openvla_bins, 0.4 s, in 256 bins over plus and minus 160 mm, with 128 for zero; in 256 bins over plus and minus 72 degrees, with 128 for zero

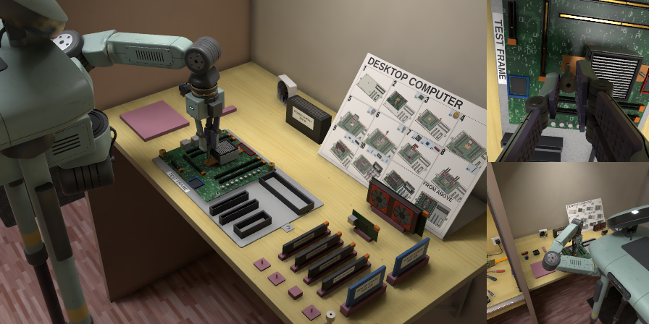R -93 -51 1445, 0 80 60, 73 -41 55, 15. Base. Camera 1761, 0 -80 -60

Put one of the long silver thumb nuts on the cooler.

128 134 132 128 128 128 18 128 128 128
